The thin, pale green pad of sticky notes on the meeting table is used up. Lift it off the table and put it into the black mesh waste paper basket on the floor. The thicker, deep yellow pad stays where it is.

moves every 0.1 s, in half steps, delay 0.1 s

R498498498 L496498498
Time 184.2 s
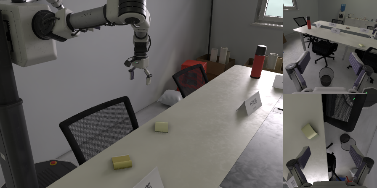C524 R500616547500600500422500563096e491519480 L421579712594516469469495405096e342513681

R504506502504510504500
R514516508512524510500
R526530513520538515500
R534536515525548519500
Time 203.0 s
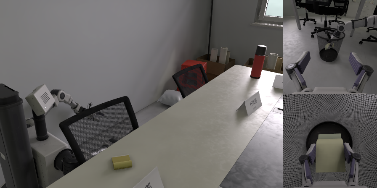C524 R508825681517591538596493472067e458756596 L420767712594516469469495405096e342701681

hold
hold
hold
R498492496
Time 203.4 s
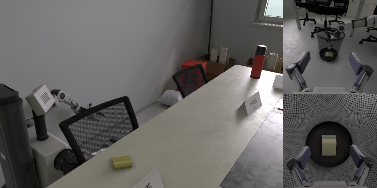C524 R508826681517591538596493472096e458756596 L420767712594516469469495405096e342701681

R498468496500496506500
R496436496500490514500
R494406496501486522500
R492390494503484524500
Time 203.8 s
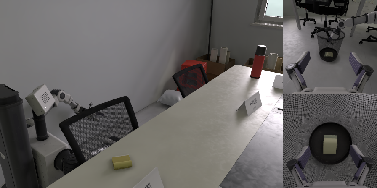C524 R508818681511592538597499476096e459751597 L420767712594516469469495405096e342701681

R490384492507482526500e528456491
R490380488507480526500e528448487
R486382484509480526500e526438487
R483382482509482526500e524432485
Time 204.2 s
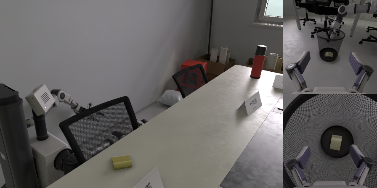C524 R507795681491590542598515488096e464739595 L420767712594516469469495405096e342701681

R481382481511484524500e520434483
R481394479511484522500e518446485
R483412480509486518500
R485428482508490514500
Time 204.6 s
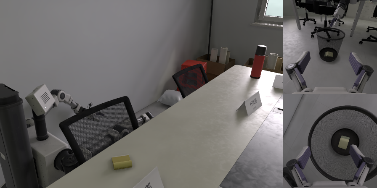C524 R504774678473584547595530500096e468725592 L420767712594516469469495405096e342701681

R490460486
R494482490502498504500
hold
hold
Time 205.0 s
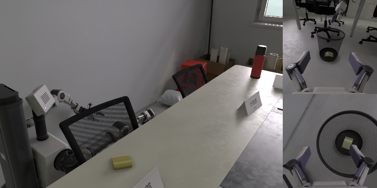C524 R503767677468582548594534504096e469717590 L420767712594516469469495405096e342701681

R498498498
hold
hold
hold
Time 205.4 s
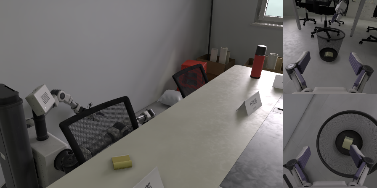C524 R503767677468582548594534504096e469719591 L420767712594516469469495405096e342701681

hold
hold
R498500494
R498500492
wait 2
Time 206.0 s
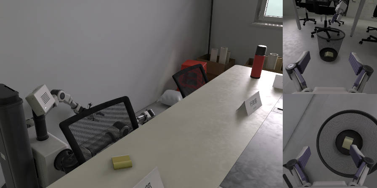C524 R503767676468582548594535505096e469718590 L420767712594516469469495405096e342701681

hold
hold
hold
hold
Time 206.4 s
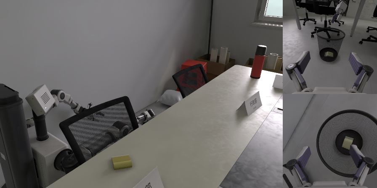C524 R503767676468582548594534505096e469717590 L420767712594516469469495405096e342701681

hold
hold
hold
hold
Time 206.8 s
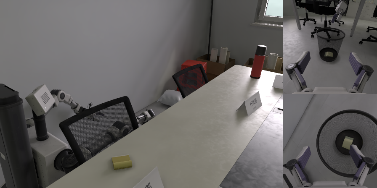C524 R503767676468582548594534505096e469717590 L420767712594516469469495405096e342701681

done
